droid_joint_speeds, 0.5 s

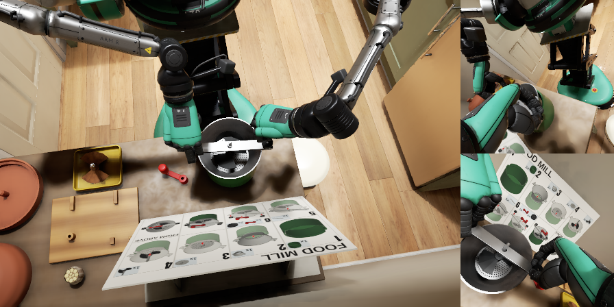R joints 141 33 -123 127 75 -68 103, 452 -64 139, 1 1 -100, 99 -13 1, 9, tips 17 35 124, 22 55 123, 6 64 125, -10 43 56, -22 42 51. L joints 112 41 -102 88 137 -86 -87, 461 114 139, 0 1 -100, 65 76 1, 0, tips 12 -44 120, 22 -52 122, 6 -54 122, -10 -43 56, -22 -42 51. Torso joints 218. Base. Camera 736 -51 800, -35 9 -93, 24 97 0

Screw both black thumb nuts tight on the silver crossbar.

[0.00, 0.00, 0.00, 0.00, 0.00, 0.00, 0.00, 0.91, 0.009, -0.033, 0.011, 0.001, 0.005, 0.001, 0.002, 0.031, 0.013, 0.000, 0.000, 0.000, 0.000, 0.000, 0.000, 0.00, 0.00, 0.00, 0.00, 0.00, 0.00, 0.00, 0.66, -0.003, 0.059, 0.014, 0.004, -0.041, 0.007, 0.001, -0.040, 0.007, 0.000, 0.007, 0.020, 0.001, 0.006, 0.016, 0.000, 0.000, 0.000, 0.000]
